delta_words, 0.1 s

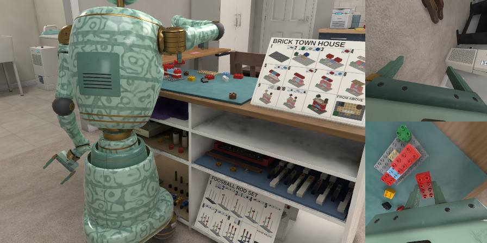R -22 266 1715, 1 100 0, -19 0 98, 30. L -680 786 1292, -71 64 -28, -69 -72 11, 110. Base. Camera 1148, 0 36 93, 100 1 0

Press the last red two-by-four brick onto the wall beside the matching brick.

R left 3 up 8 near 11 tipnear 1 cw 9 close 30 B500500500
